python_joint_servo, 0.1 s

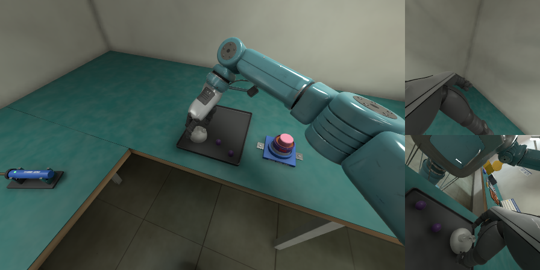R joints 98 -1 -75 45 113 -89 -99, 563 57 42, 11 17 -98, -78 62 2, 45, tips 15 6 125, 15 87 125, 6 44 74. L joints 153 42 -84 117 74 -98 144, 531 153 432, 69 -45 -56, -57 -82 -3, 96, tips 15 12 123, 21 -106 124, 4 -106 125. Torso joints 158. Base. Camera 215 8 407, 66 7 -75, 10 -99 0
right.servo_j([1.707, -0.022, -1.314, 0.794, 1.971, -1.550, -1.730])
right.gripper.move(0.045)
right.move_thumb(0.015, 0.006, 0.125)
right.move_index(0.015, 0.087, 0.125)
right.move_middle(0.006, 0.044, 0.074)
left.servo_j([2.670, 0.730, -1.469, 2.036, 1.290, -1.709, 2.506])
left.gripper.move(0.096)
left.move_thumb(0.015, 0.012, 0.123)
left.move_index(0.021, -0.106, 0.124)
left.move_middle(0.004, -0.106, 0.125)
torso.move(0.158)
base.move(0.000, 0.000, 0.000)

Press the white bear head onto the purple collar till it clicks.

right.servo_j([1.680, -0.025, -1.318, 0.787, 1.954, -1.534, -1.749])
right.move_index(0.015, 0.088, 0.125)
